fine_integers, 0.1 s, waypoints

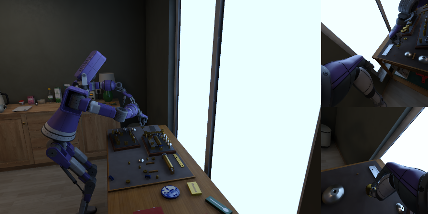R 575 122 74, 0 0 -100, 86 51 0, 0, tips 15 34 124, 17 56 125, 7 44 64, -10 42 57. L 473 432 208, 1 0 -100, -87 50 0, 96, tips 15 12 123, 21 -106 124, 4 -106 125, -13 -107 122. Base. Camera 294 -1657 748, 24 93 -27, 97 -25 0
57481,12235,7403,15493,27303,36,42,1463,3431,12400,1749,5582,12542,657,4364,6403,-1035,4193,5692,47339,43207,20818,-15661,27170,-16,9600,1501,1200,12308,2111,-10568,12423,400,-10622,12529,-1255,-10689,12155,0,0,0

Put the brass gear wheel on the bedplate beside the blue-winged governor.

55247,11680,10203,15659,27233,18,11,1677,4791,11947,1892,4231,11999,657,4464,6302,-1035,4293,5592,47335,43224,20812,-15732,27117,-11,9600,1501,1199,12308,2111,-10566,12423,400,-10620,12530,-1255,-10690,12154,6,-3,2
